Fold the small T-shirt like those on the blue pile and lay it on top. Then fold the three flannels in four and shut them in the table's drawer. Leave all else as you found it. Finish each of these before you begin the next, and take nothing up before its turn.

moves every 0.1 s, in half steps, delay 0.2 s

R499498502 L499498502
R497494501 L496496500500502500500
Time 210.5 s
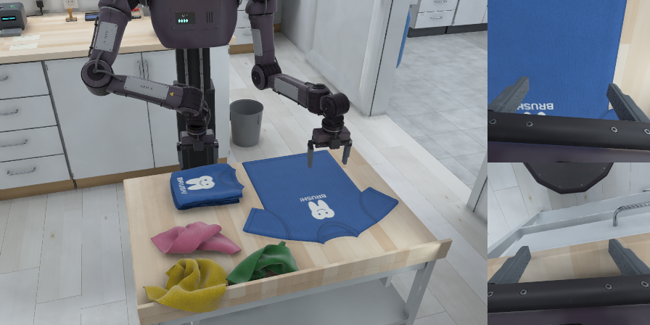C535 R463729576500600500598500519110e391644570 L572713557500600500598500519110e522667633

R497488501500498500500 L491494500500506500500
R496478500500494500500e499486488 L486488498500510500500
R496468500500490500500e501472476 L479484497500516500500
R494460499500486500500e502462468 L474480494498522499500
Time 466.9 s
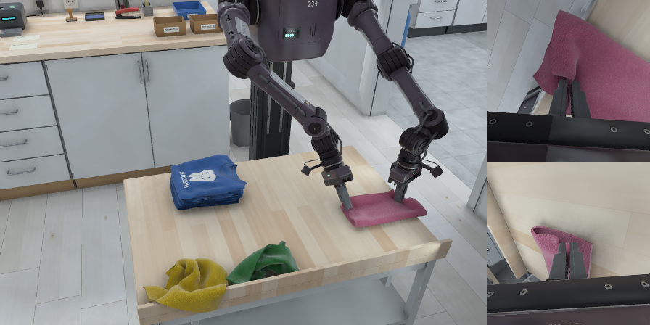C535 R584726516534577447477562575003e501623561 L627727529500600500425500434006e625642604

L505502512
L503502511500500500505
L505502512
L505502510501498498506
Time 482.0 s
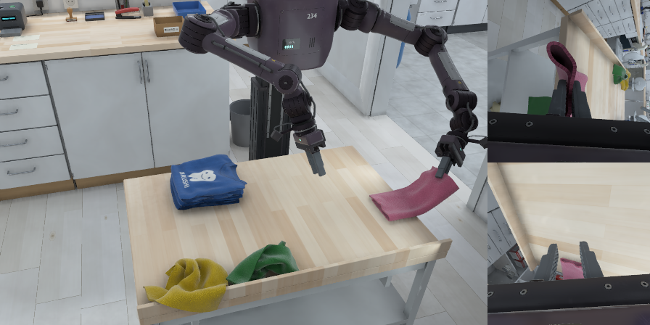C535 R558694517534588468474542587030e468606564 L655707532454554430439423481007e671637651

R488492492 L476484495507500477500
R487494494499502502500 L476488495507502477500
R485496493 L475490494508502475500
R485496493499500504500 L475494494508500473500
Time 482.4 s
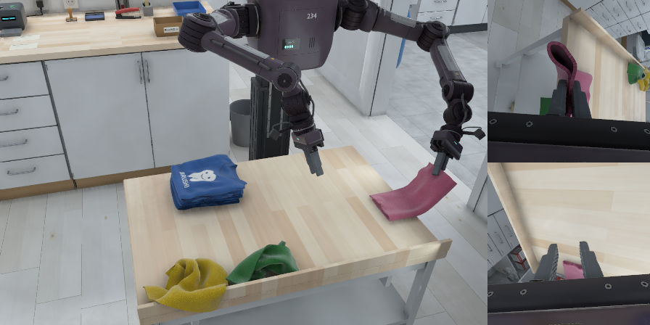C535 R556693515533588467474542587030e467605564 L651704531463564432428434478007e671634651

R485494493 L473494494509500471500
R487494494498502501500 L471496493509500469500
R485494493498502501500 L471498493510500467500
R485496495499502502500e506490500 L471498493509500469500
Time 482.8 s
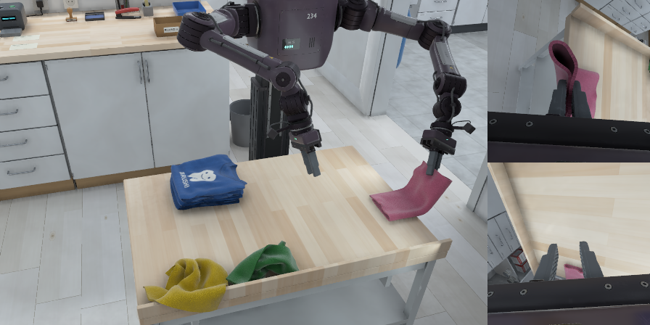C535 R553692513531589466474542587030e466605565 L646703529478575437415454475007e670631645

R485496495499502502500e506490500 L475496494508500473500
R490496497499500502500e502502499 L482496497506500479500
R494496500e502502499 L488498498505500485500
R496498501 L492498500
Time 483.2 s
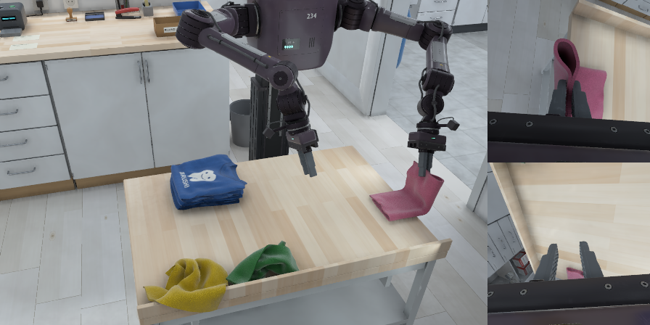C535 R551691512529589465475542587030e466603565 L641703528494581442408473472007e668630638

hold
hold
hold
hold
L496500501501500496500
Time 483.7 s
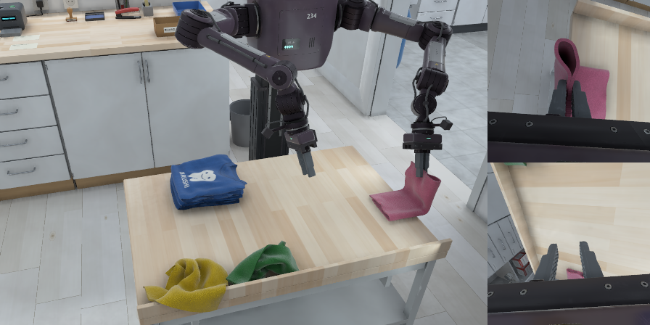C535 R550691511529589465474542587030e466603565 L639703527499583444406480472007e667630635

L492502500501500490500
L485506500503500482500
L480510498507500477500
L476510495508500473500
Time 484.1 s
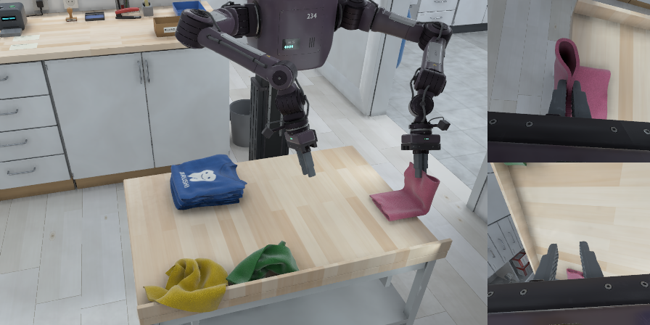C535 R550691511529589465474542587030e466603565 L637704527505583445405487472007e666630632

L475510494508500473500
L476512497508498473500
L476512497506500475500
L478512497504500478500
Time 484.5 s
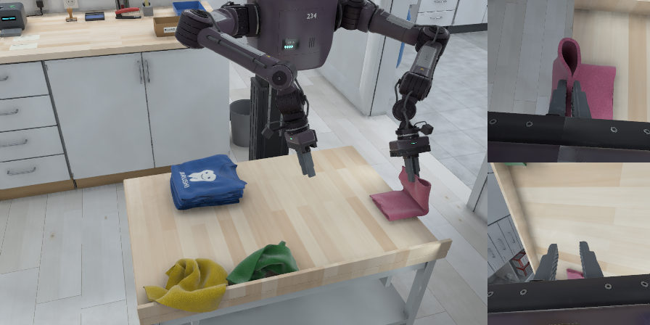C535 R550691511529589465474542587030e466603565 L633706526519584449404505472007e661630624

L480514498506500481500
L480514498505500483500
L480516498505500483500
L480518498505500483500
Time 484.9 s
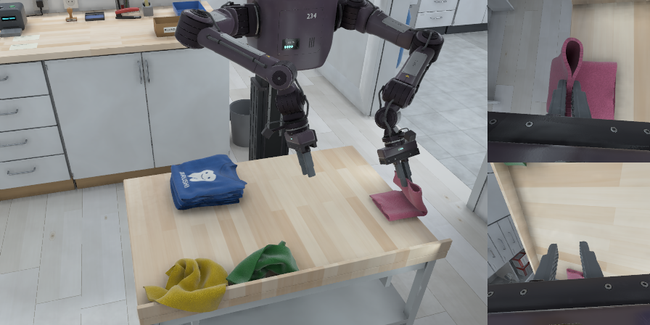C535 R550691511529589465474542587030e466603565 L628710524534582453407523472007e651631613

L480516496505500485500
L480516496504500487500
L482516499504500487500
L482518499503500489500
